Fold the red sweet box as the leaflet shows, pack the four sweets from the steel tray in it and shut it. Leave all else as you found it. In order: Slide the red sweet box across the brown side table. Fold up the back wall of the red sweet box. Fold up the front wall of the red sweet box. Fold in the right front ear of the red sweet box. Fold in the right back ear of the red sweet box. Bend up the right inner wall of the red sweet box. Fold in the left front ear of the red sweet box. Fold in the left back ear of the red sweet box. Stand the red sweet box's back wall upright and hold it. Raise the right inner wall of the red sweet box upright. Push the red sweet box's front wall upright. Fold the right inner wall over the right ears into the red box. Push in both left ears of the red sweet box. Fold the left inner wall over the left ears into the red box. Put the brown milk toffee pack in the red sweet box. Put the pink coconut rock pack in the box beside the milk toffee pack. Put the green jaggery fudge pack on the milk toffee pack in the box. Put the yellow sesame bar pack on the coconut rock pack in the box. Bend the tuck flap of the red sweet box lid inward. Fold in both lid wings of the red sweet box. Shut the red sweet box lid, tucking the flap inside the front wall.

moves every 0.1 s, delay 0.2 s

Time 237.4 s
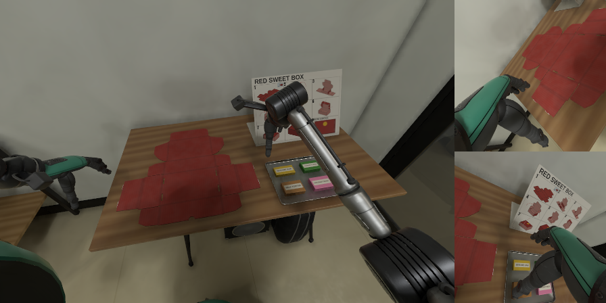C545 R526595355500600499525500597096t515488623i521606624m504606625r487607622l472604602e562580265 L396602322500600501475501403096t515512623i521394624m504394625r487393622l472396602e392584221 E515537

hold
R500504500e495507499 L500503500
R500512500e487520498 L500511500e503512502
R500520500499500500500e481532498 L500519500499500500500e505522503
R500521500e480534499 L500520500e506525503
R500514500e481528499 L500514501500500500500e505520502
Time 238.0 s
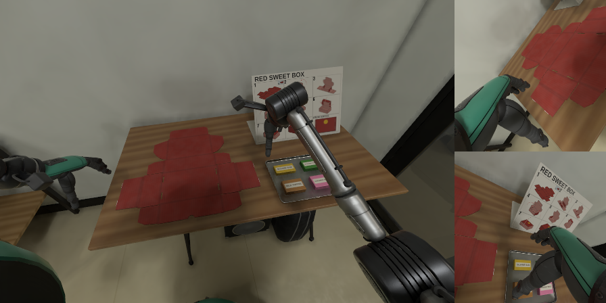C546 R526595354500600499525501597096t515488623i521606624m504606625r487607622l472604602e557583263 L396603321499600500475500403096t515512623i521394624m504394625r487393622l472396602e393584220 E515537

R500503500501500500500e483516498 L500504500501500500500e503511501
Re490505498
hold
hold
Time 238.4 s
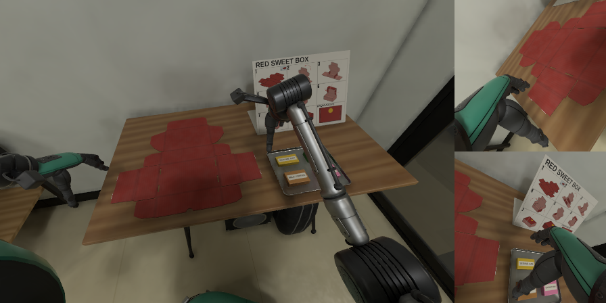C547 R525592351499600499525501597096t515488623i521606624m504606625r487607622l472604602e550585260 L395600318499600501475500403096t515512623i521394624m504394625r487393622l472396602e394584218 E515537

hold
hold
B500502504
B498509515
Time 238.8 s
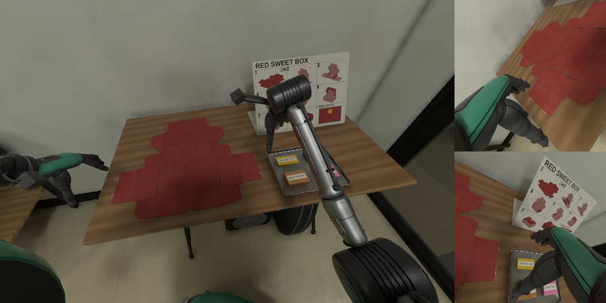C547 R525593351500600499525501597096t515488623i521606624m504606625r487607622l472604602e550585260 L395601318499600500475500403096t515512623i521394624m504394625r487393622l472396602e394584218 E515537

B495518531
B492528548
B490535561
B488541569
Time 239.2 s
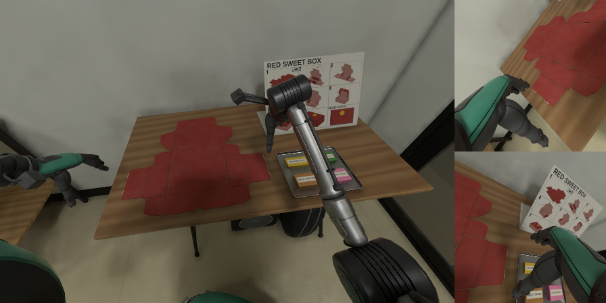C547 R525593351499600499525501597096t515488623i521606624m504606625r487607622l472604602e549585260 L395600318499600500475500403096t515512623i521394624m504394625r487393622l472396602e393584218 E515537

B487543573
B487542573
B488539569
B490534560
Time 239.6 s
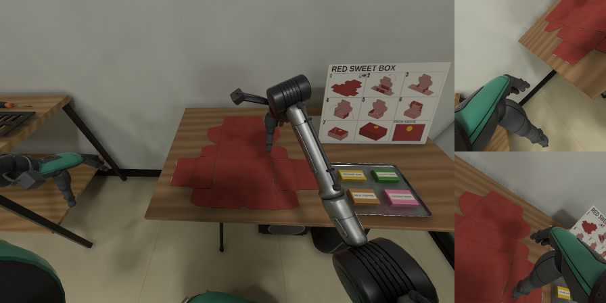C547 R525593351500600499525501597096t515488623i521606624m504606625r487607622l472604602e550585260 L395601318499600500475500403096t515512623i521394624m504394625r487393622l472396602e394584218 E515537

B492527547
B495517531
B498508514
hold
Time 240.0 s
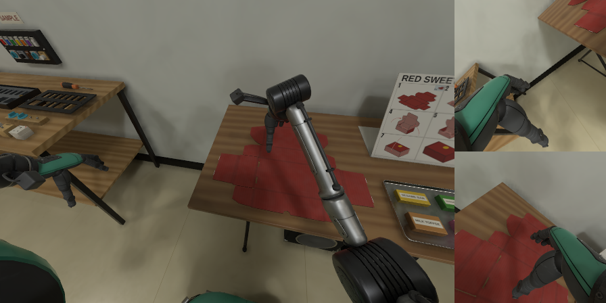C547 R525593351500600499525501597096t515488623i521606624m504606625r487607622l472604602e551585260 L395601318500600501475501403096t515512623i521394624m504394625r487393622l472396602e395584218 E515537

hold
hold
hold
hold
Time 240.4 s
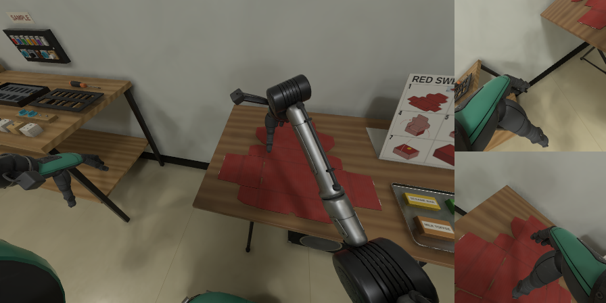C547 R525593351500600499525501597096t515488623i521606624m504606625r487607622l472604602e550585260 L395600318499600501475500403096t515512623i521394624m504394625r487393622l472396602e393584218 E515537

hold
hold
E498500
E481502
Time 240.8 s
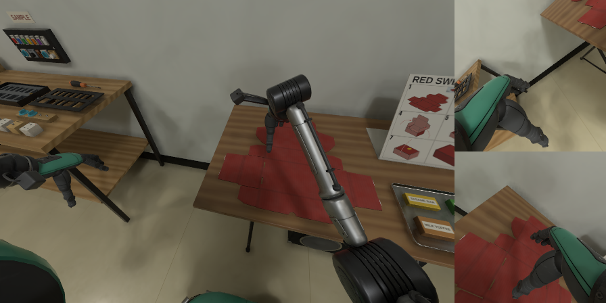C547 R525593351500600499525501597096t515488623i521606624m504606625r487607622l472604602e550585260 L395601318499600500475500403096t515512623i521394624m504394625r487393622l472396602e394584218 E515537

E452506
E418510
E394513
E388514
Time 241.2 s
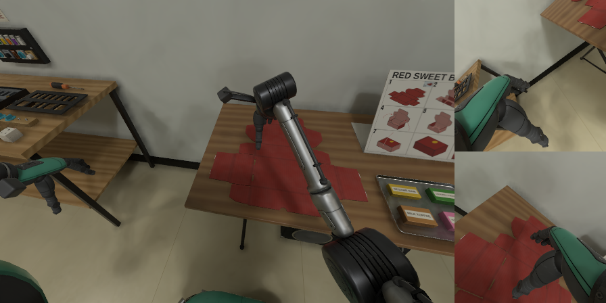C548 R507592355500600499511501599096t515488623i521606624m504606625r487607622l472604602e545585268 L383600303499600500489500401096t515512623i521394624m504394625r487393622l472396602e396584204 E507538

E405512
E437508
hold
hold
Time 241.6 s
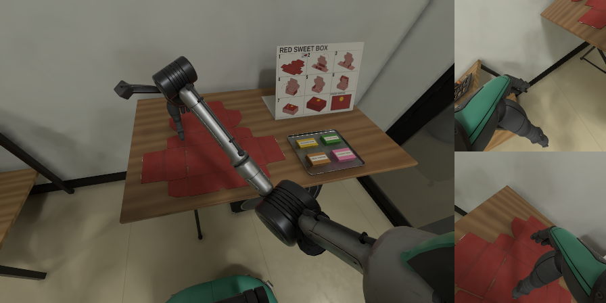C551 R456592349500600499471501596096t515488623i521606624m504606625r487607622l472604602e525584284 L362600253499600500529500404096t515512623i521394624m504394625r487393622l472396602e413583167 E483541

hold
hold
hold
hold
hold
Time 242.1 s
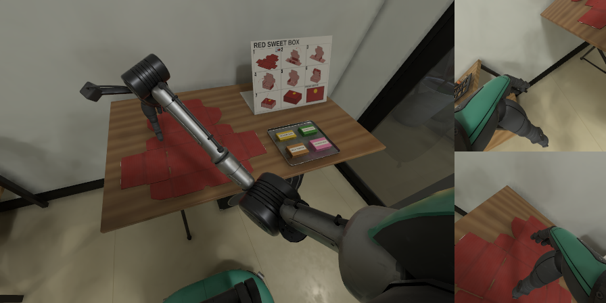C551 R450592347500600499467501594096t515488623i521606624m504606625r487607622l472604602e522584286 L361599247499600500533500406096t515512623i521394624m504394625r487393622l472396602e416583163 E480541

Rt517509502i501507497m500503500r500501500
Rt548539497i502520490m500516497r499508497l499502499
Rt560569479i504529482m500529491r498521491l496506496
Rt540589459i505532475m500538481r496526486l492512490
Rt501582454i504521482m500531480r496527481l490514487
Rt482553468m501516488r497517486l492513486
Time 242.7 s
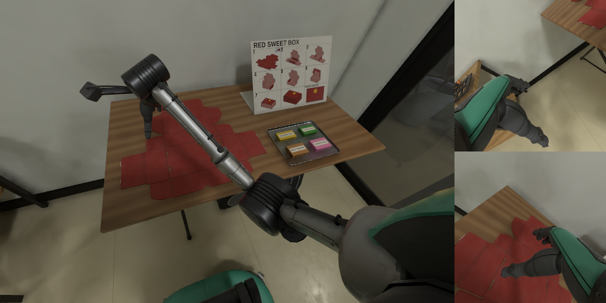C551 R450592347500600499467501594079t570534615i524628613m504628620r486621617l470607600e522584286 L361599247499600500533500406096t515512623i521394624m504394625r487393622l472396602e416583163 E480541

Ri501504495m501508493r499511490
Rt489508496r499505495
Rt493504499i500502498m500502498 Lt514507497i501491496m500490498r499490497l498495497
Ri500501499m500501498 Lt517517492i502493497m500483495r498484493l496495497
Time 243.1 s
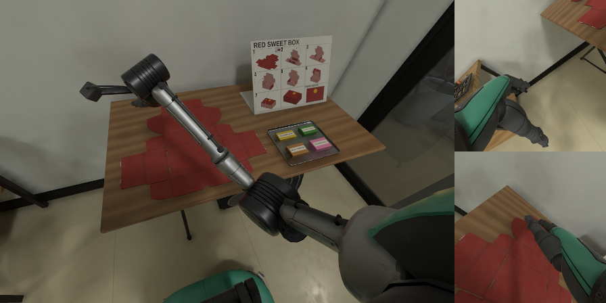C551 R450592347500600499467501594031t561601575i527642598m505653603r483643599l461620589e522584286 L361599247499600500533500406096t515512623i521394624m504394625r487393622l472396602e416583163 E480541

Rm500501498 Lt515519490i503493497m501483495r497484493l495496497
Ri500500499m500500499 Lt512514491i502493497m501483493r497484491l496496497
Rt501500500i500500499m500499501 Lt513507494m500484492r498485490l497496496
Lt513502496i501493497m500484491r498486489
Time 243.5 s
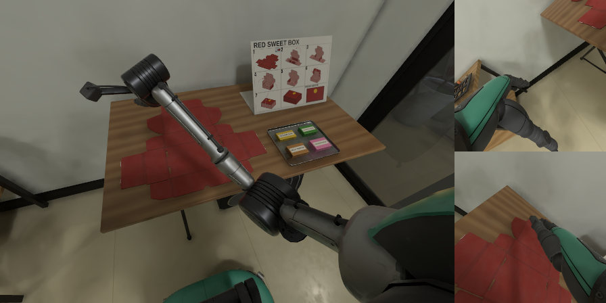C551 R450592347500600499467501594030t556604575i527643597m505654601r482645598l461620589e522584285 L361599247499600500533500406096t531528615i523389622m504377621r485377615l468392600e416583163 E480541

Lt513501496i501493496m500488492r498486488l498495496
Lt516502493i501494496m500491494r499490491
Rt498501500i500500501 Lt514500495i501493496m500494496r499494494l498495496
Lt514499494i501492494m500495497l499496496
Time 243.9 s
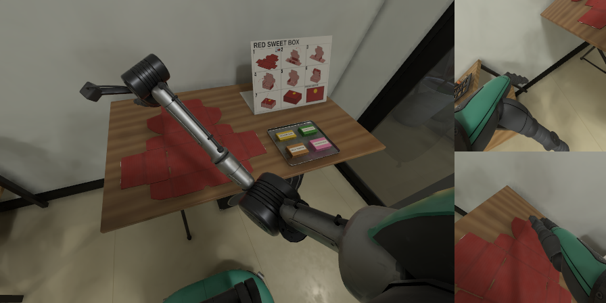C551 R450592347500600499467501594030t557603575i527644596m505653602r482645598l461620589e522584285 L361599247499600500533500406096t547532610i524380618m505359611r483359601l466389598e416583163 E480541

Lt515498493i501491493m500496497l499496496
Rt500500499 Lt515499492m500496497l499496496
Rt501500500 Li501490492m500496497
Lt511498493i501490491l498496496
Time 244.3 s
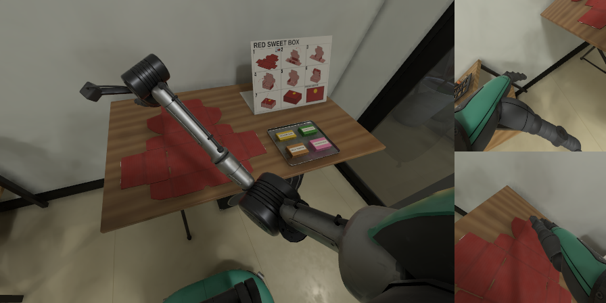C551 R450592347500600499467501594029t555604575i527644597m505653602r482645598l461620589e522584285 L361599247499600500533500406096t567530602i526371611m504352607r482355598l465386595e416583163 E480541

R508504498501496501500t500500501e513505501 L505502507501504499500t514498489i501491491m500497497l498496496
R521513495502490502500t499500500e538514503 L514507520503511498500t514498489i500495494m500497498l498496496
R532521493503484503500e559517504 L522511531504516497500t511498491i500495494m500498498l499496495
R536524492503482504500t498501500e566514502 L525513536505518496500t510497490i500495494l499496495
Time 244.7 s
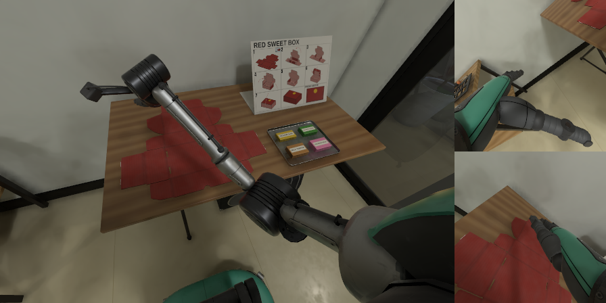C551 R452593347500600500464500593030t556604575i527644597m505653602r482645598l461620589e529586286 L362600249500600501529501404096t583527593i526362603m504348603r482355598l463382591e415583164 E480541

R536524492503481504500t495502500e562511494 L525513536505519496500t511497487i501495494l499496495
R535524493502482503500t498501500 L524513537506519496500t511497488i501495494
R534523494502482503500t501500500 L524514538506518496500t507497492i501495494l498496495
R533523496503482504500 L525514539506518495500t507498492i500495494l499497496
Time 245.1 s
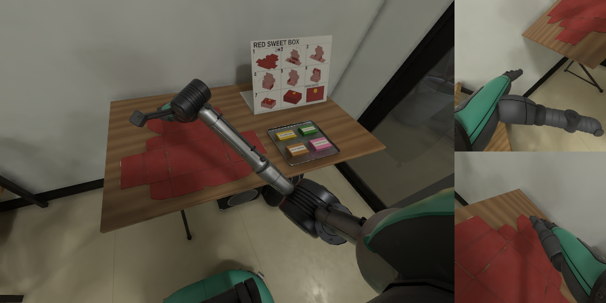C551 R466602344494600504442493581028t554605574i527644597m505653602r482645598l461620589e553591284 L372606263506600506504506400096t597522580i526359600m504347602r482355598l462378587e410584170 E480541

R533524497503482504500 L525514540505518495500t507499487
R532524498503482504500 L526514542505519496500t507498488i500498498
R530524498503482503500t499500500 L526514543506519496500t507499484
R529524499503482503500t499500500 L527514544506518496500t507496486i500501501
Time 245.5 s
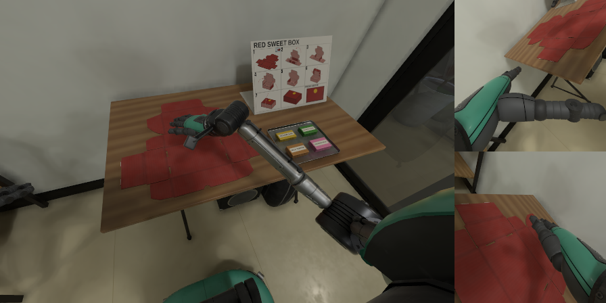C551 R479612342488599506424487563029t556604574i527644597m505653602r482645598l461620588e572592278 L382611280515598510479513403096t608514571i527354594m504347602r482355598l461375583e403586181 E480541

R529524499503482503500t500500501 L527514545506518496500t507495486i500502502
R528524500502482504500t499501500 L528514546506518496500t505495487
R526524501502483504500l499502497 L529514546506518495500t505496484
R524525502503484503500t501500500 L530514547506518495500t504498483
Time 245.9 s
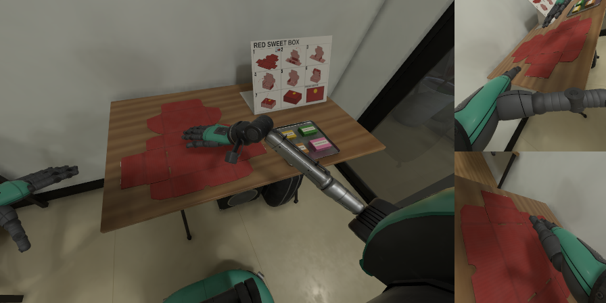C551 R491622341482598507411481541029t556604575i527644597m505653602r482645598l461621588e584587274 L393617298523597512456521413096t617505555i527356596m504347602r482355598l461375583e400588198 E480541

R513530503503487502500t499500500 L530514548505519496500t503497486l500501501
R497538505501493501500i500500499 L531514549505519496500t501499487
R487535504t497501500 L525511539504514497500t500503490
R491519502t500500501 L513505520503507499500l500501501
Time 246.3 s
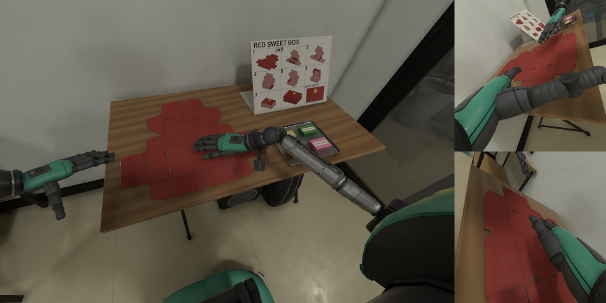C551 R498633342476597506405476522030t557604574i527644597m505653602r482645598l460620589e585587274 L405623317532594511436530429096t622497539i527356597m504347602r482355598l461375583e402589222 E480541

R497504500t499500500 L503500504
Rt502499500 L500499498
hold
Rt499501500i500500501
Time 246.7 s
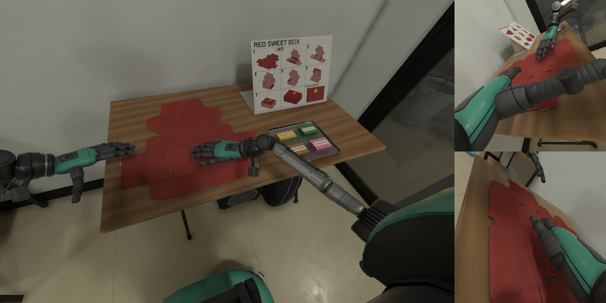C551 R495640343477597505405476521030t556603575i527643596m505653602r482645598l460620589e582589274 L411625324535593511430534437096t622499531i527356597m504347602r482355598l462377585e404588229 E480541

hold
R500505499
R498513498
R497519498500501500500
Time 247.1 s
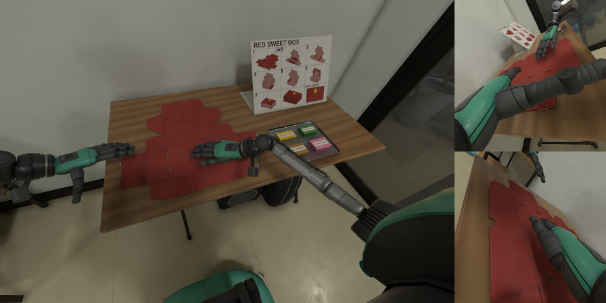C551 R495640343477597505405476521029t556604574i527644597m505653602r482645598l460620589e581589274 L411625324535593511430534437096t622499531i527356597m504347602r482355598l462377585e404588229 E480541

R498518499i500500499
R502512493
R508508482
R511506472i500498502m500497504
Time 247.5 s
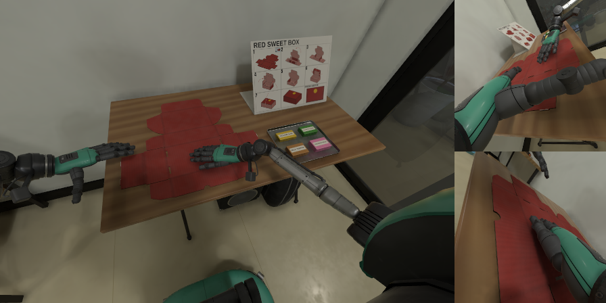C551 R494646343475597506406475522031t556604574i527645595m505656599r482646596l460620588e580591273 L411625324535593511430534437096t622499531i527356597m504347602r482355598l462377585e404588229 E480541

R513505468i501499502r501498503
R513505467r502497503l500503496
R513505468i501498503m502495507r502497504
R513504468i501496505m502494507r502496504l500503496
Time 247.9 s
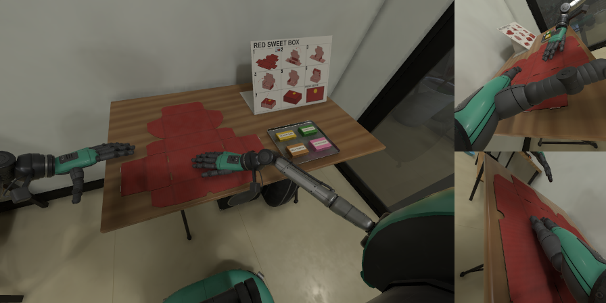C551 R498647333475596507406474523032t556604574i526646594m503657597r481647595l460621588e588589265 L411625324535593511430534437096t622499531i527356597m504347602r482355598l462377585e404588229 E480541

R513504467m503495507r502496505
R514505467i501495505m503494507l499502497
R514505467
R513505467i501495505m503494507r502496505
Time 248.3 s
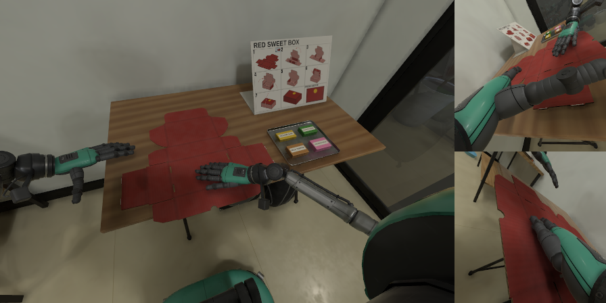C551 R502647321474596507406473523032t556604574i527645595m503656598r482646596l461621587e596586257 L411625324535593511430534437096t622499531i527356597m504347602r482355598l462377585e404588229 E480541

R513506467m503493507
R511506473i501496505m503493508
R507506484m503492509r501497504
Ri501495505m503491509
